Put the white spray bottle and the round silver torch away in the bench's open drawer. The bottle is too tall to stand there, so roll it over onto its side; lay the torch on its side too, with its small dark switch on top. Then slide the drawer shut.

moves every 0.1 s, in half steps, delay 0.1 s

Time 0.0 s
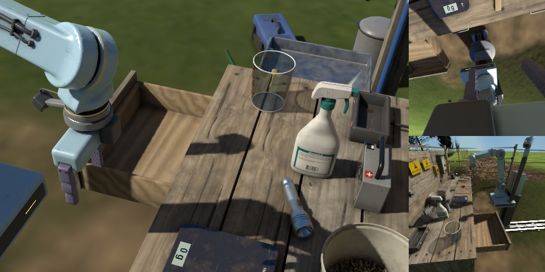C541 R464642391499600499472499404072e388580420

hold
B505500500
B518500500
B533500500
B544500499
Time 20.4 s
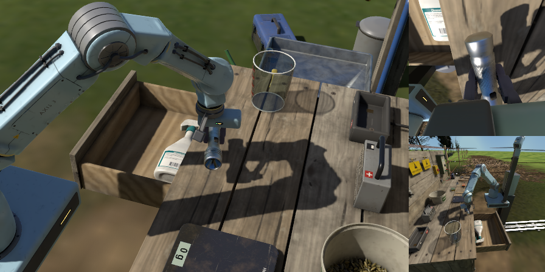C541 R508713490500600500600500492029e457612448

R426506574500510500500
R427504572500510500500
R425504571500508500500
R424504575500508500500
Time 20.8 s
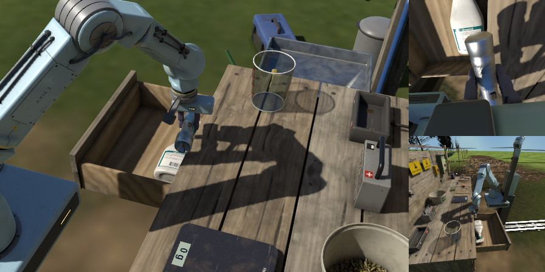C541 R492715506500600500599500484029e450610459

R424506573500510500500
R426508574499510502500
R427514572499508502500
R428524570500508500500
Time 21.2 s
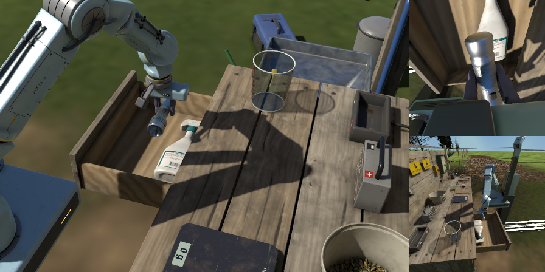C541 R475716522500600500597500478029e443612470

R433540564500508500500
R444562555500508500500
R462582540500506500500
R478594523
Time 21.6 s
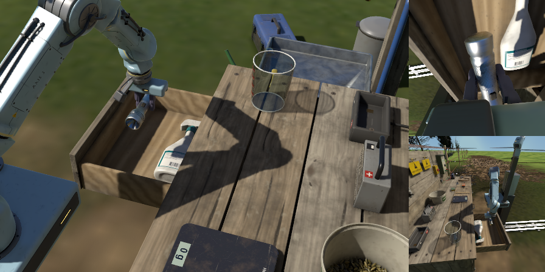C541 R462728535500600500596500472029e439620482

R491600511
R498602504
R500600500
R501588498
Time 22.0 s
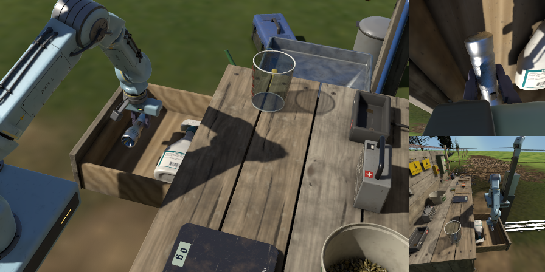C541 R460750537500600500596500472029e442635491

R500570500
R500552500
R500530500
hold
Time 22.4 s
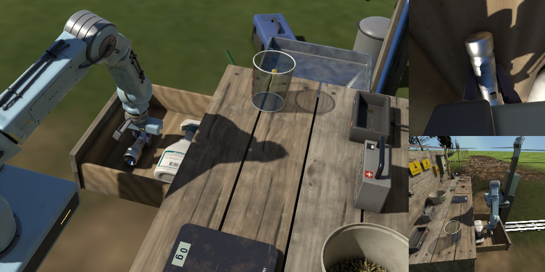C541 R459764537500600500596500471029e444645495

hold
R500502500500502500515
hold
R501502498500500500500
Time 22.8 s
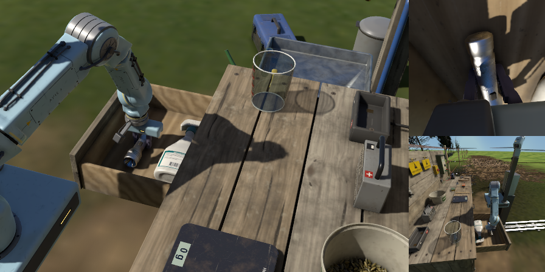C541 R459765538500600500596500471037e443645495

hold
hold
Re512502492
Re522504486
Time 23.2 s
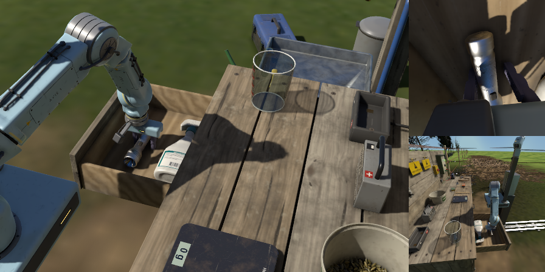C541 R459765537500600500596500471044e445645494

Re527508484
Re529508480
Re532512479
Re532514479
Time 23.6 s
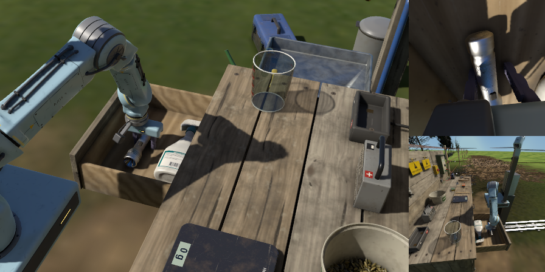C541 R460765537500600500596500471044e451646490

Re532516479
Re529516480
Re531516477
R500502500e533522476
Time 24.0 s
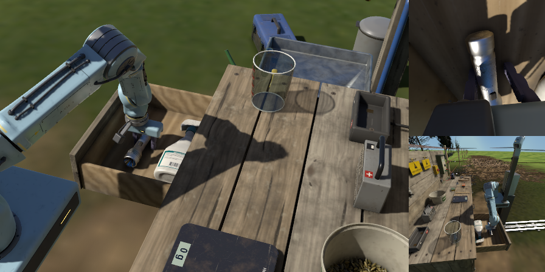C541 R459765537500600500596500471044e457649486

Re534524474
Re534526474
Re532526473
R500486500e522508477
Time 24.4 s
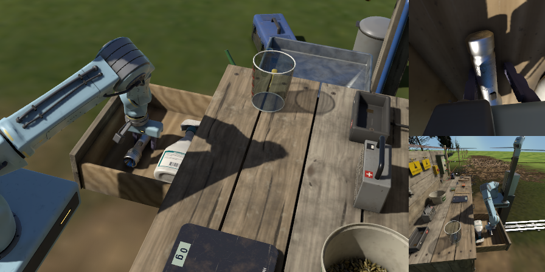C541 R459764537500600500596500471044e464654480

R496462500e508482484
R495434502e497454483
R496414500e492440479
R500402500e490434473
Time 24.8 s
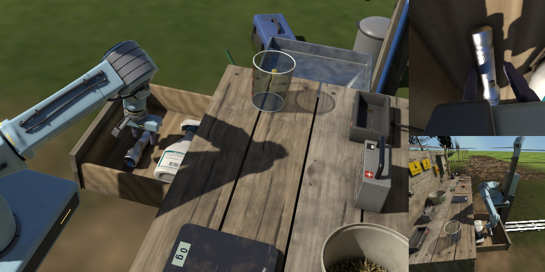C541 R459754538500600501596500471044e464646476

R501396498498500499500e487432472
R497396501502506496500e480430476
R492404507504512491500e472428480
R486428511506520487500
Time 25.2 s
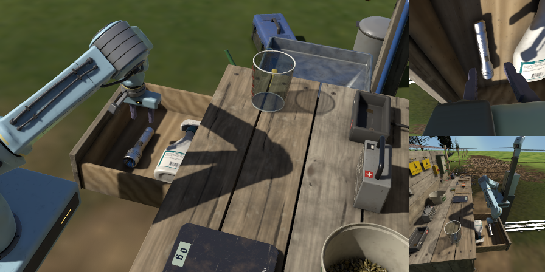C541 R459732538502600501595498468044e460631470

R479460517509526484500
R477486516510528483500
R477496516511530481500
R475500517511530481500
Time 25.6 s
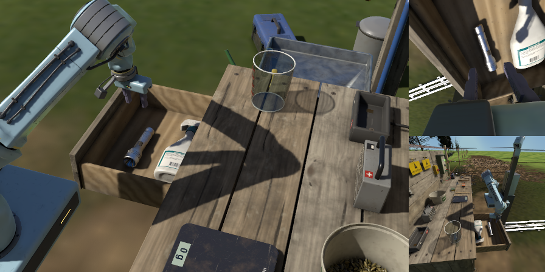C541 R454724541515599506586490450044e451622474

R476502518509530480500
R477502516509530480500
R477502516511530481500
R477500516511530481500
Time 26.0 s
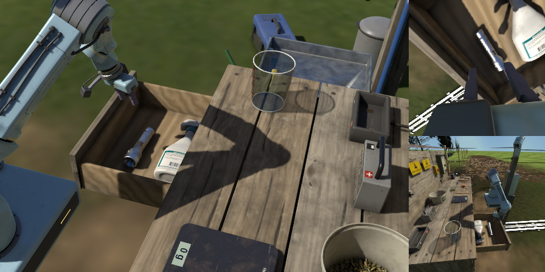C541 R449724545531595509570483431044e439619481

R475502515509530480500
R475500515509530480500
R476500513511530481500
R476502513511530481500
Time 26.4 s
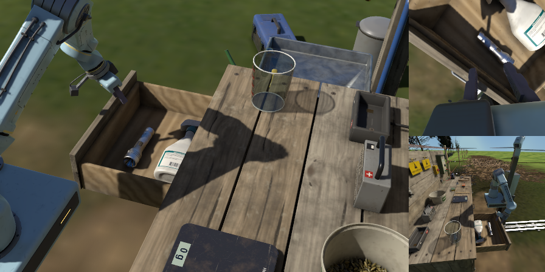C541 R444724548546588507550480416044e428620489

R476502513511530481500
R475500515511530481500
R475500515509530480500
R474500512509530480500
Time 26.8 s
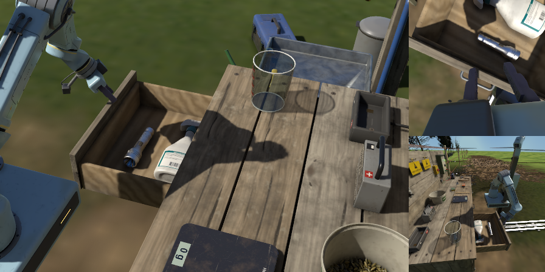C541 R439725551560580502527482405044e418623497

R474500512511530481500
R474500512511530481500e461528528
R474502512508528482500
R476502513508528482500
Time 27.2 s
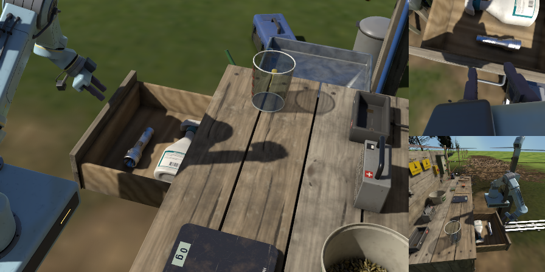C541 R433725553570571493502487401044e408629503

R474502512509530480500
R475520511511530481500
R480544510510528483500
R490568507507522485500
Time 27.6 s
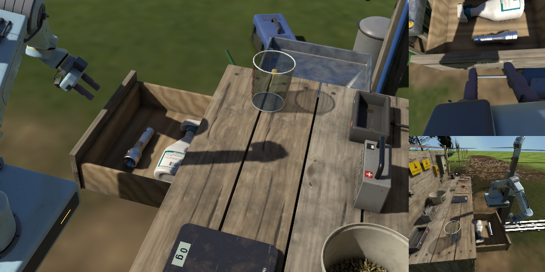C541 R428728556577561481479496402044e399640510

R501582503504512491500
R507574499502504496500
R507554499
R503530499
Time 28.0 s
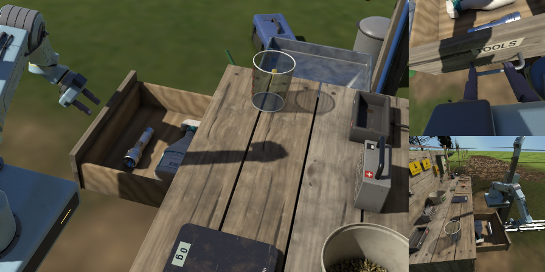C541 R428743556579557476471500404044e398653515

hold
R500502500
hold
R500500500500500500528
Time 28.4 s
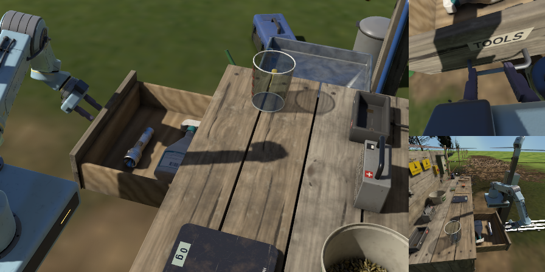C541 R428746556579557476471500404044e398655515

R508500497
R520498494
R529496489
R529496489
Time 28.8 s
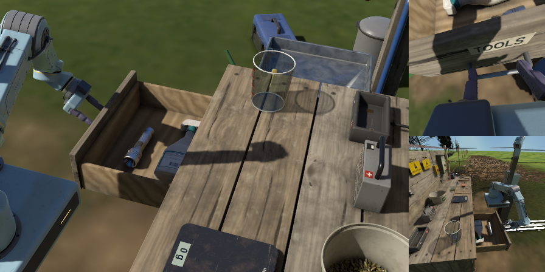C541 R432746555579557476471500404072e400653515

R531498490
R534498489
R547498484e537490491
R573498476
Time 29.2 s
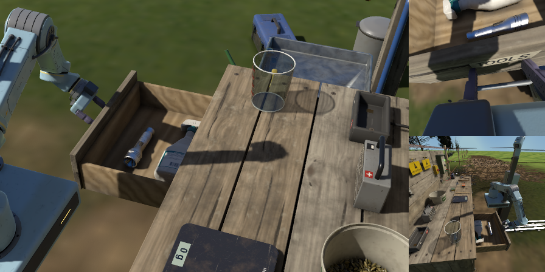C541 R438745553578558477472500404072e405652514

R595498471
R600498469
R598498468
R598498468
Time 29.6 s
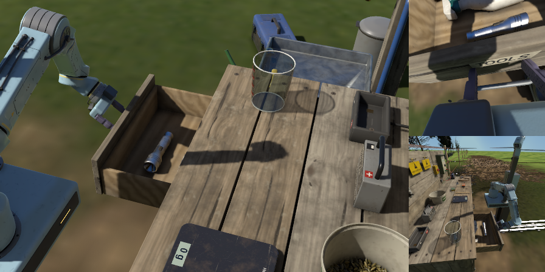C541 R456745548578558477472500404072e416649510

R598498468
R600498469
R598498468
R598498468
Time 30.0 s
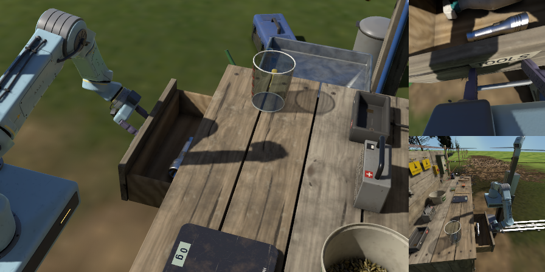C541 R474745542578558477472500404072e426649506

R600498469e558506474
R600498469
R598498468
R596498469
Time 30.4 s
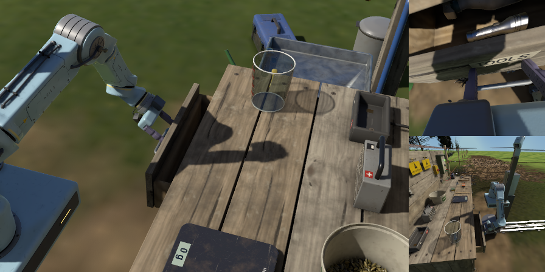C541 R493746537578558477472500404072e437650501

R583498472
R567498478
R550498483
R540498485
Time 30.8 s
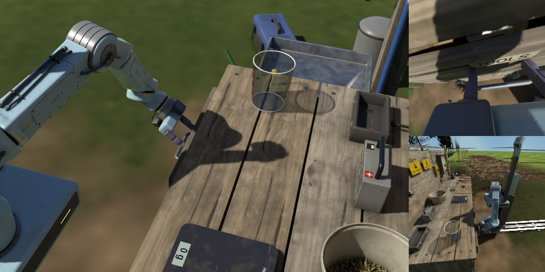C541 R505746533578558477472500404072e444652498

R539498487
R539498487
R537498486
R534498487
